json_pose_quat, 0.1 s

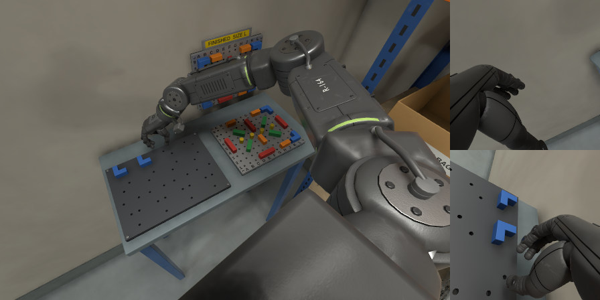R 575 -149 948, -1 -1 -100, 56 83 -1, 30, tips 13 18 104, 20 60 105, 5 60 105, -8 34 55, -18 33 50. L 460 220 1209, 0 0 -100, -100 0 0, 81, tips 13 10 103, 18 -89 104, 3 -90 105, -11 -90 102, -24 -88 86. Base. Head -38 53. Camera 112 -46 1479, 47 -38 -80, -62 -78 0
{"right": {"position": [0.575, -0.149, 0.948], "rotation": [0.002, -0.292, -0.956, 0.005], "gripper": 0.030, "thumb": [0.013, 0.018, 0.104], "index": [0.020, 0.060, 0.105], "middle": [0.005, 0.060, 0.105], "ring": [-0.008, 0.034, 0.055], "little": [-0.018, 0.033, 0.050]}, "left": {"position": [0.460, 0.220, 1.209], "rotation": [0.000, -0.707, 0.707, 0.001], "gripper": 0.081, "thumb": [0.013, 0.010, 0.103], "index": [0.018, -0.089, 0.104], "middle": [0.003, -0.090, 0.105], "ring": [-0.011, -0.090, 0.102], "little": [-0.024, -0.088, 0.086]}, "base": [0.000, 0.000, 0.000], "head": [-0.672, 0.924]}

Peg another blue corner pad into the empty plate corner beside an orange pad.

{"right": {"position": [0.582, -0.101, 0.943], "rotation": [0.001, -0.143, -0.990, 0.001], "gripper": 0.029, "ring": [-0.009, 0.034, 0.055], "little": [-0.017, 0.032, 0.050]}, "left": {"rotation": [-0.001, -0.707, 0.707, 0.001]}}
